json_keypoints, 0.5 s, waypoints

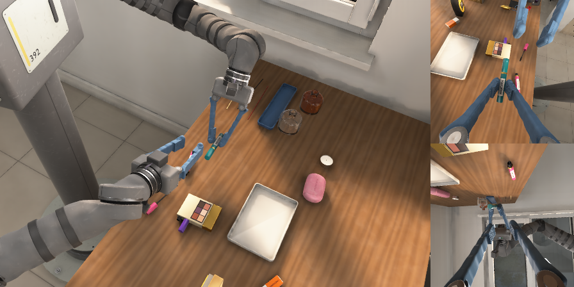R 493 -86 981, 24 91 -34, -97 22 -11, 36. L 542 9 915, -8 -59 -81, -99 12 1, 13. Camera 668 -603 1700, -13 60 -79, 96 28 6
{"right": {"points": [463.5, -194.5, 1021.9, 519.8, -91.8, 983.6, 465.7, -79.6, 977.5]}, "left": {"points": [551.6, 79.1, 1012.3, 525.7, 10.9, 915.6, 558.6, 6.9, 915.3]}}

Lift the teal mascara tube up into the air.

{"right": {"points": [463.7, -194.6, 1021.5, 511.5, -97.1, 963.3, 474.0, -74.2, 997.7]}, "left": {"points": [540.7, 89.6, 1041.8, 509.0, 10.3, 956.9, 528.3, 5.2, 956.8]}}
